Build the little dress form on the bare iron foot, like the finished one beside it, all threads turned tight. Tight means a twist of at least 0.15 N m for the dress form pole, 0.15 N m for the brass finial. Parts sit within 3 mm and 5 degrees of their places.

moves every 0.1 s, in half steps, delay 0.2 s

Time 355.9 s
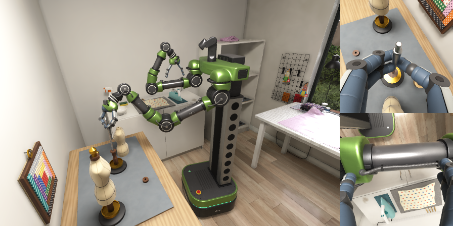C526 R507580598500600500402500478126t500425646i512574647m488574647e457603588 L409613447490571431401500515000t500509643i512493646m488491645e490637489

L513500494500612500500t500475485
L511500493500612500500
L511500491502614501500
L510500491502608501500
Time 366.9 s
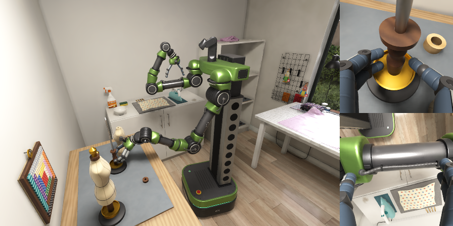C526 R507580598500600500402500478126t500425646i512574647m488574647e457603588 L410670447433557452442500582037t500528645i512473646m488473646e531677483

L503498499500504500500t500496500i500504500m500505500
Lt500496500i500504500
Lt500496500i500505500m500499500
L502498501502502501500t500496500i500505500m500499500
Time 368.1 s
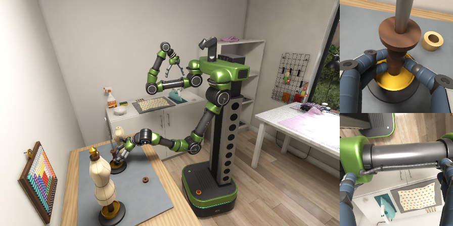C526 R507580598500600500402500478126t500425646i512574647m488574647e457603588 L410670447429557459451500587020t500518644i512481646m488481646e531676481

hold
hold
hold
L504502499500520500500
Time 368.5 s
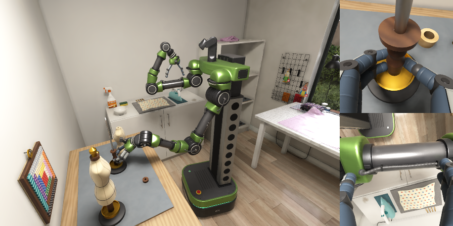C526 R507580598500600500402500478126t500425646i512574647m488574647e457603588 L410670446426557466458500591020t500518644i512481646m488481646e530676480

L505502498500538500500
L506502496502552501500
L506502494502554501500
L506502496502540501500
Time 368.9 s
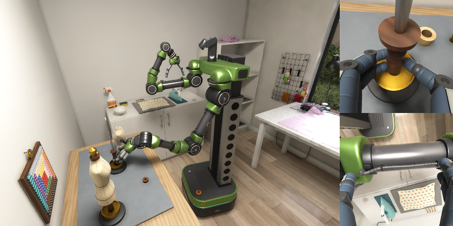C526 R507580598500600500402500478126t500425646i512574647m488574647e457603588 L410670446422557475470501595020t500518644i512481646m488481646e529674476

hold
hold
hold
hold
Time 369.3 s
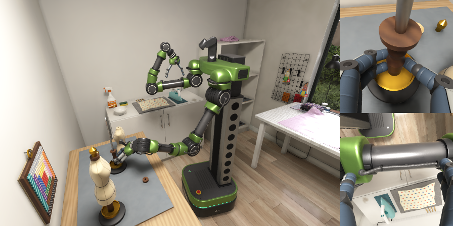C526 R507580598500600500402500478126t500425646i512574647m488574647e457603588 L410670446418557491490500599020t500518644i512481646m488481646e527672472

L503502499500520500500
L503502497500538500500
L504502495500552500500
L502502494500554500500
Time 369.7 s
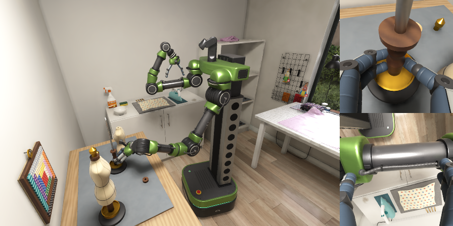C526 R507580598500600500402500478126t500425646i512574647m488574647e457603588 L410670446418557499499501600020t500518644i512481646m488481646e526670470

L504502495501540498500
hold
hold
hold
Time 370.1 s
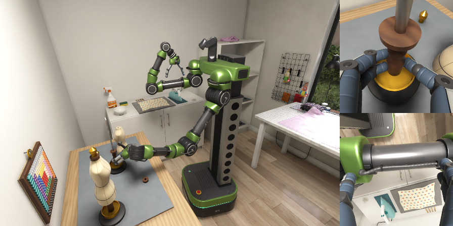C526 R507580598500600500402500478126t500425646i512574647m488574647e457603588 L410670446420557518522500598020t500518644i512481646m488481646e520664463

L504502501500502500500
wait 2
L503502499500514500500
L503502499500524500500
L501502496500534500500
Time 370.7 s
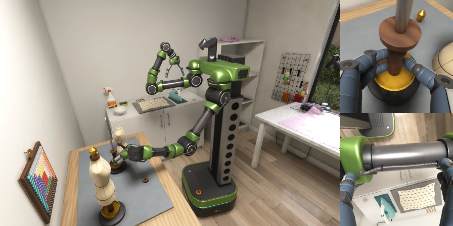C526 R507580598500600500402500478126t500425646i512574647m488574647e457603588 L410670446420557520524501597020t500518644i512481646m488481646e520663463

L501502496501534498500
L503502497501526498500
hold
L504502501500508500500
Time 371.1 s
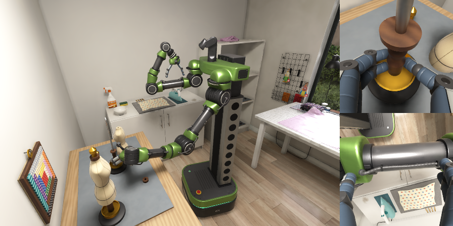C526 R507580598500600500402500478126t500425646i512574647m488574647e457603588 L410670445424557532539500592020t500519644i512482646m488482645e516658459

hold
L504502501
hold
Lt500484493i500514495m500513496
Lt500499500i500501500m500501500
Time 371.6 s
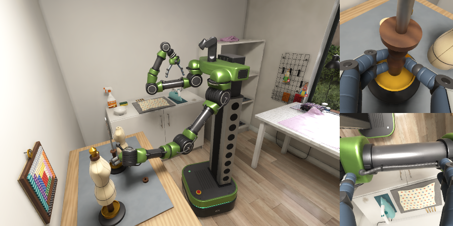C526 R507580598500600500402500478126t500425646i512574647m488574647e457603588 L410670445426557535542500591020t500519644i512482646m488482645e514656457

Lt500501500i500499500m500499500
Lt500502500i500497500m500497500
Lt500503500i500497500m500496500
Lt500508500i500492500m500492500
Lt500518501i500483500m500483501
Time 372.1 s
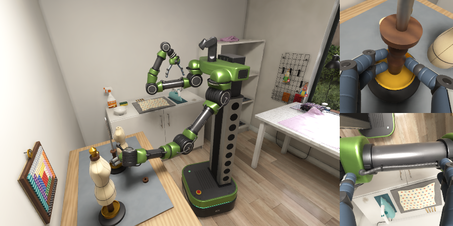C526 R507580598500600500402500478126t500425646i512574647m488574647e457603588 L410671445426557535543500590025t500521644i512479646m488479645e514655457

Lt500524501i500476500m500476501
Lt500528501i500472500m500472501
Lt500528500i500471500m500471500
hold
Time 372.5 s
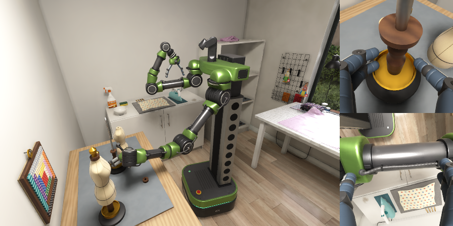C526 R507580598500600500402500478126t500425646i512574647m488574647e457603588 L410671445426557536543500590071t500545646i512457647m488457647e514655457

Lt500512499
hold
hold
hold
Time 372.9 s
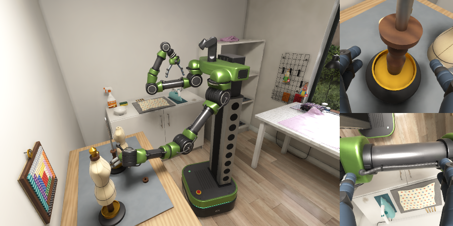C526 R507580598500600500402500478126t500425646i512574647m488574647e457603588 L410671445426557536543500590111t500565645i512437647m488437647e514655457

L502498501500502500500
hold
L502496501500500500500
L509490499
L523480493
L542470487501496503500
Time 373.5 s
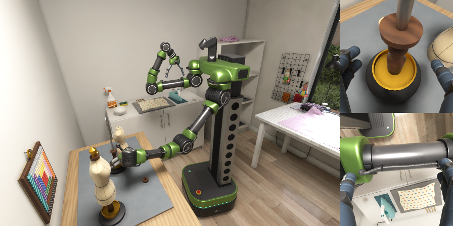C526 R507580598500600500402500478126t500425646i512574647m488574647e457603588 L410671445427557536544500590111t500565645i512436647m488437647e514655457

L564458486504494506500
L573464504509486516500
L572480537515474530500
L567494576515476541500
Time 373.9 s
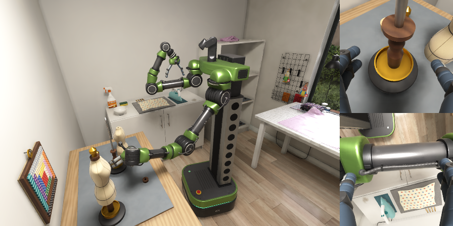C526 R507580598500600500402500478126t500425646i512574647m488574647e457603588 L417666443424556535541500591111t500565645i512436647m488437647e520661457

L562498604510490546500
L554496620507502547500
L546500626510504546500
L537504614514502541500
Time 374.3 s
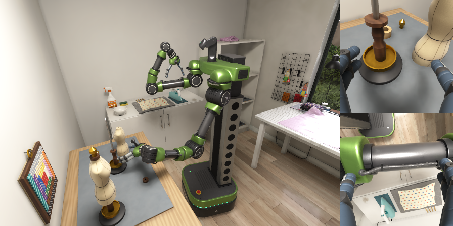C526 R507580598500600500402500478126t500425646i512574647m488574647e457603588 L428664455411535529532501595111t500565645i512436647m488437647e538677471

L528504590516496533500
L520502560513496524500
L512502532
hold
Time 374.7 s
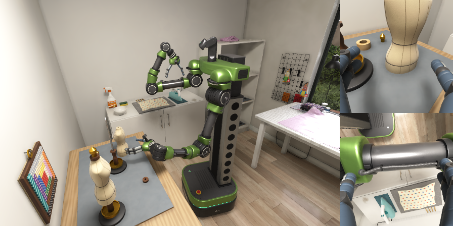C526 R507580598500600500402500478126t500425646i512574647m488574647e457603588 L433664471406515531532502595111t500565645i512436647m488437647e548683481

hold
hold
hold
L485498506t500495500i500504500m500504500
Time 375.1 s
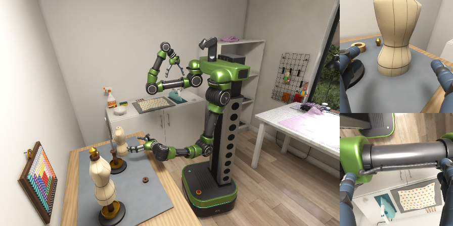C526 R507580598500600500402500478126t500425646i512574647m488574647e457603588 L434664475405509530530501595111t500565645i512436647m488437647e552685484

L468500512t500494500i500505500m500505500
L452502517i500505500m500505500
L444504521t500495500i500505500m500505500
L440504522t500494500i500505500m500505500
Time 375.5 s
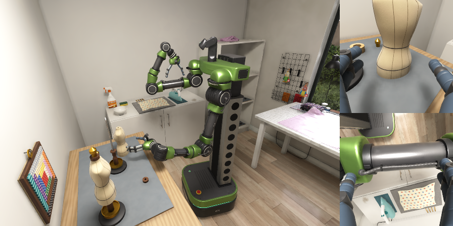C526 R507580598500600500402500478126t500425646i512574647m488574647e457603588 L431664476405509530531500595103t500561645i512440646m488440646e551684484

L440502522i500505500m500505500
L440502522t500494500i500506500m500506500
L440502522t500494500i500506500m500506500
L445502519t500494500i500506500m500506500
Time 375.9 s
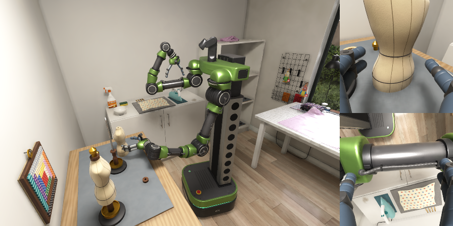C526 R507580598500600500402500478126t500425646i512574647m488574647e457603588 L421665479405509530531501595092t500555645i512445646m488446646e544682483

L454502518t500494500i500506500m500506500
L471500511t500494500i500506500m500506500
L485498506500502500500t500495500i500506500m500505500
Lt500495500i500505500m500505500
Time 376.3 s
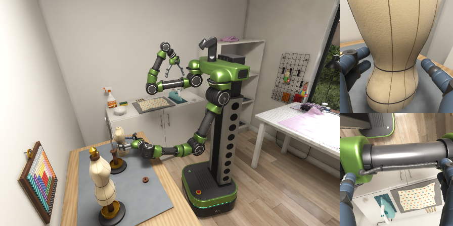C526 R507580598500600500402500478126t500425646i512574647m488574647e457603588 L411666483405509530531501595078t500548645i512452646m488452646e537680482

L502498501502500501500t500495500i500505500m500505500
Lt500495500i500505500m500505500
L502498501500498500500t500499500i500500501m500505500
L502498501t500494500i500504500
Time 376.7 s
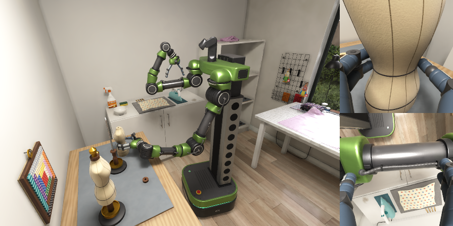C526 R507580598500600500402500478126t500425646i512574647m488574647e457603588 L410666483405509531531500595068t500543645i512457646m488457646e535679482

Lt500487499i500509500m500509500
Lt500481497i500514498m500512499
Lm500513499
L502488501t500482497i500514498m500514498
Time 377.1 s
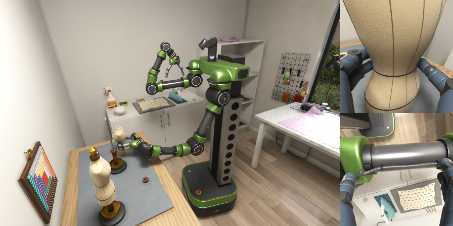C526 R507580598500600500402500478126t500425646i512574647m488574647e457603588 L410666483405509530530500595065t500541645i512458647m488459647e536679482

L502470501i500515498m500515498
L502446501
L500424500500498500500
L492404497500490500500
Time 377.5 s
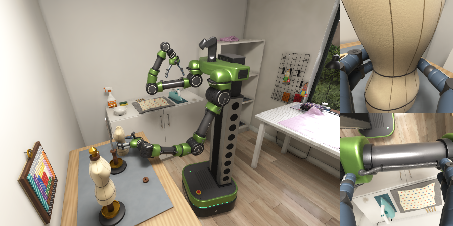C526 R507580598500600500402500478126t500425646i512574647m488574647e457603588 L410662483405509530530500595064t500540645i512459646m488460646e535679481

L480386491500480500500
L468372487499470502500
L459364484499462502500
L455360483501458503500
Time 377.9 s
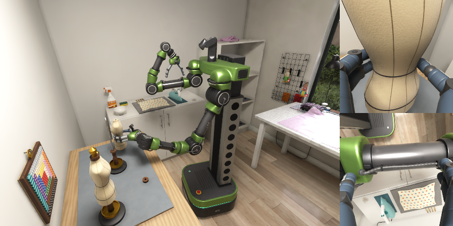C526 R507580598500600500402500478126t500425646i512574647m488574647e457603588 L408648482403509524524500597064t500540645i512459646m488460646e532677481

L456358481501456503500
L458358479501456503500
L462358476500456500500
L470358471500458500500
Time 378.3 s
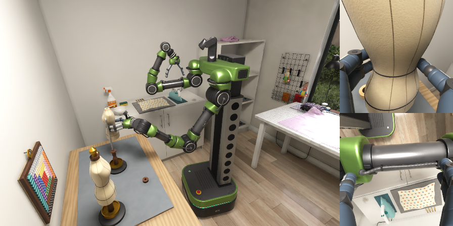C526 R507580598500600500402500478126t500425646i512574647m488574647e457603588 L400625478400509501501500600063t500540645i512459646m488460646e523672481

L478356467499460502500
L486356461499464502500
L494358456499466502500
L502358452500466500500
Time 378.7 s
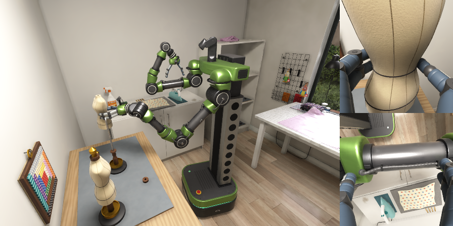C526 R507580598500600500402500478126t500425646i512574647m488574647e457603588 L394602472403509477477500597063t500540645i512459646m488460646e511662482

L507360448500468500500
L525372441500470500500
L547394430500470500500
L572432421500472500500
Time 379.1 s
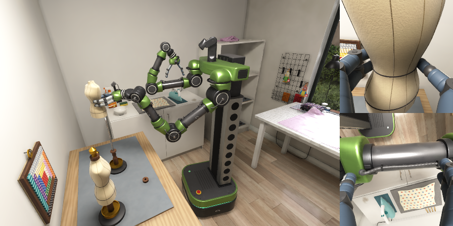C526 R507580598500600500402500478126t500425646i512574647m488574647e457603588 L394579464409509459459500591063t500540645i512459646m488460646e498649481

L587474420499476502500
L580510432499482502500
L555534457
L529534478
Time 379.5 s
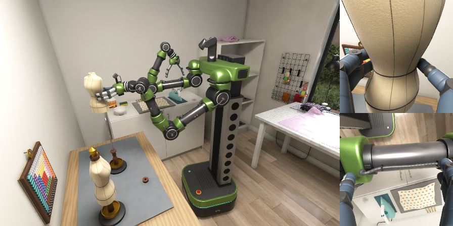C526 R507580598500600500402500478126t500425646i512574647m488574647e457603588 L407569449417508445445500583063t500540645i512459646m488460646e496643475

L511524493500498500500
L504510499
hold
hold
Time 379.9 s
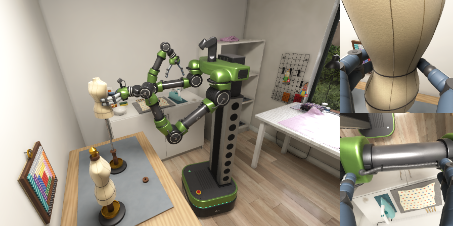C526 R507580598500600500402500478126t500425646i512574647m488574647e457603588 L410574446418508443443500582063t500540645i512459646m488460646e499648474

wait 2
L499502497
L495506496501500498500
L494508494
L494508494503500497500
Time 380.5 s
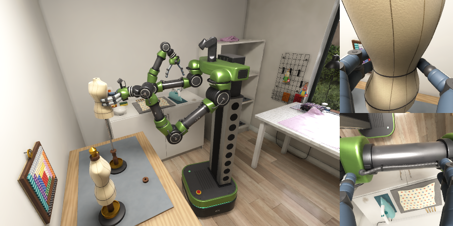C526 R507580598500600500402500478126t500425646i512574647m488574647e457603588 L410574446418508443443500582063t500540645i512459646m488460646e500648474

L497506497
L501506498
L502508501
L504514501
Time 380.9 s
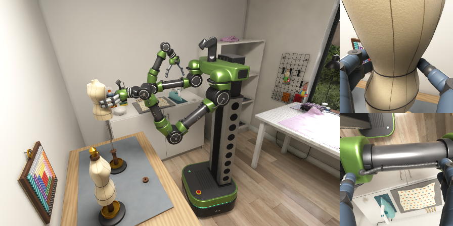C526 R507580598500600500402500478126t500425646i512574647m488574647e457603588 L409576445418511443443500582063t500540645i512459646m488460646e500648474

L504530501
L504552501
L502580501
L500602500
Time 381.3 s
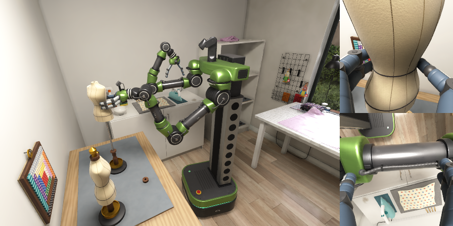C526 R507580598500600500402500478126t500425646i512574647m488574647e457603588 L409580445418511443443500582063t500540645i512459646m488460646e502651475

L502616501
L502624501
L499634497
L497630497500500500500
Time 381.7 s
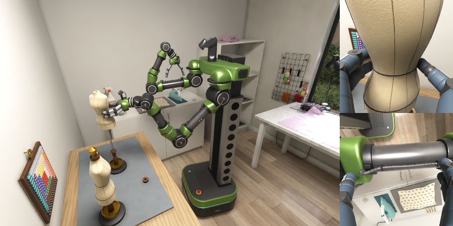C526 R507580598500600500402500478126t500425646i512574647m488574647e457603588 L409593446418510443443500582063t500540645i512459646m488460646e509660477

L499628497
L501620498
L502606501
L500586500
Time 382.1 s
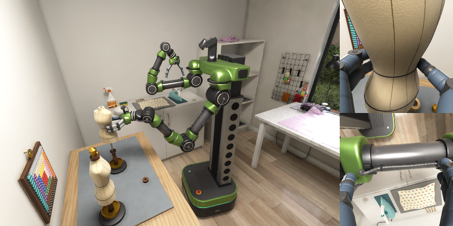C526 R507580598500600500402500478126t500425646i512574647m488574647e457603588 L409614445418510443443500582063t500540645i512459646m488460646e521671481

L498564499
L499546497
L499528497
hold
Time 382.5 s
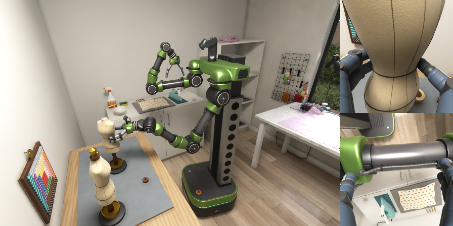C526 R507580598500600500402500478126t500425646i512574647m488574647e457603588 L409631446418510443443500582063t500540645i512459646m488460646e531677484

hold
hold
hold
Lt500487498i500510500m500510499
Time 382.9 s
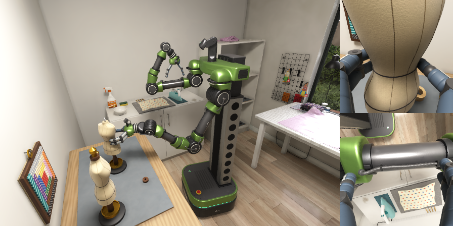C526 R507580598500600500402500478126t500425646i512574647m488574647e457603588 L409633446418510443443500582063t500540645i512459646m488460646e532677484

Lt500495500i500503500m500504500
Lt500501500i500499500m500499500
Lt500502500i500498500m500498500
L499502497t500504500i500496500m500496500
Lt500505500i500495500m500495500
Lt500513500i500488500m500488500
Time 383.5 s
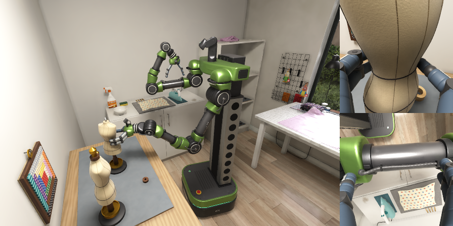C526 R507580598500600500402500478126t500425646i512574647m488574647e457603588 L409633445418510443443500582066t500541645i512458646m488459646e532677484

Lt500516500i500486500m500485500
hold
Lm500493500
hold
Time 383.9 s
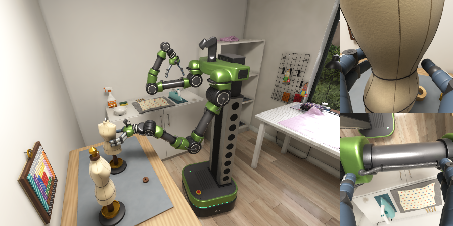C526 R507580598500600500402500478126t500425646i512574647m488574647e457603588 L409633445418510443443500582092t500555645i512446647m488446646e532677484

hold
L506498502
L519496513
L540494526
L562490542
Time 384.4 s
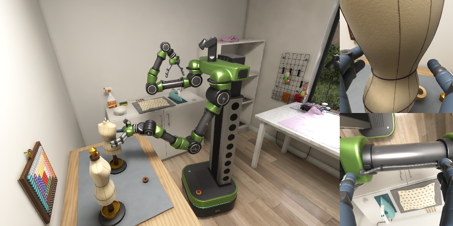C526 R507580598500600500402500478126t500425646i512574647m488574647e457603588 L409633445418510443443500582100t500559645i512442646m488442646e532677484

L580488551501498498500
L590498546511494493500
L592508534521490488500
L568510517521490488500
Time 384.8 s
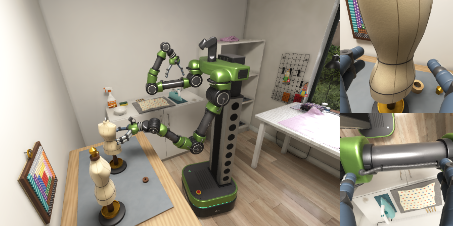C526 R507580598500600500402500478126t500425646i512574647m488574647e457603588 L419632452419511443443500582100t500559645i512442646m488442646e540681488

L538506507
hold
hold
hold
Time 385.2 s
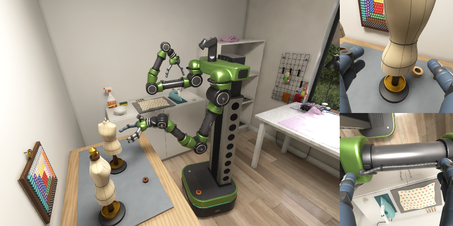C526 R507580598500600500402500478126t500425646i512574647m488574647e457603588 L429634455422521441439495579100t500559645i512442646m488442646e543683490

hold
L524514487521490488500t500491500i500509500m500509500
L544532471542480476500t500487500i500512500m500512500
L562546454558472467500t500487500i500512500m500512500
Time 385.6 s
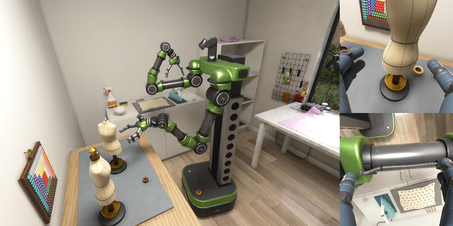C526 R507580598500600500402500478126t500425646i512574647m488574647e457603588 L429634455422522441439495579100t500559645i512442646m488442646e543683490

L569554446564468463500t500488500i500512500m500512500
L573560436565466463500t500495500i500504500m500504500
L573562428565462465500t500484498i500513499m500513499
L567564422564462467500t500498500i500501500m500501500
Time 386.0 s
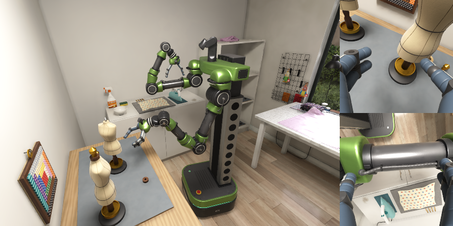C526 R507580598500600500402500478126t500425646i512574647m488574647e457603588 L439643448438553442426485565071t500544645i512457646m488456646e539681485

L560564419562460466500t500485498i500512499m500512499
L546564421563462465500t500504501i500499501m500499501
L536564419562462462500
L529562421562462462500
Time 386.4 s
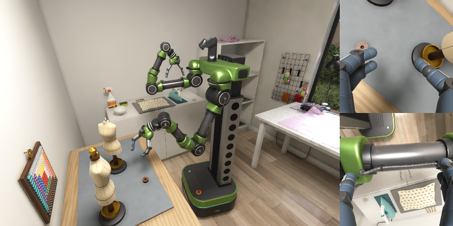C526 R507580598500600500402500478126t500425646i512574647m488574647e457603588 L449653437459579454412480544057t500536645i512462646m488462646e537679479

L525560422560464461500m500498500
L521554431554468466500
L519544443543474473500
L514528465527482484500
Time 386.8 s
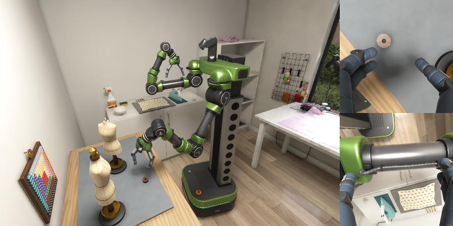C526 R507580598500600500402500478126t500425646i512574647m488574647e457603588 L455665424486597481402490518061t500540646i512462647m488461647e530672467

hold
L503502497
L501498503500500500500
hold
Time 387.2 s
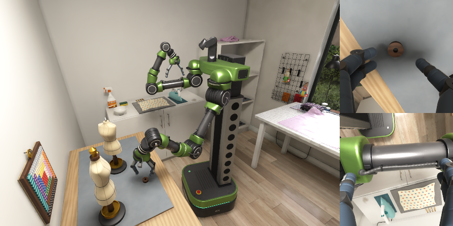C526 R507580598500600500402500478126t500425646i512574647m488574647e457603588 L458671417500600500400500505061t500540646i512462647m488461647e528668460

hold
L499512502t500495500i500505500m500505500
L501528503
L501546503t500495500i500505500m500505500
L501554503t500495500i500506500m500505500
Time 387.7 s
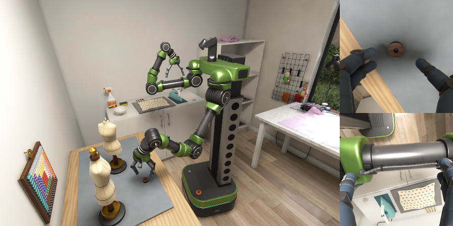C526 R507580598500600500402500478126t500425646i512574647m488574647e457603588 L457672417500600500400500505058t500538646i512463647m488463647e529668460

L501552503t500495500i500506500m500505500
L501544503t500495500i500506500m500505500
L501528503t500495500i500506500m500505500
Lt500495500i500506500m500505500
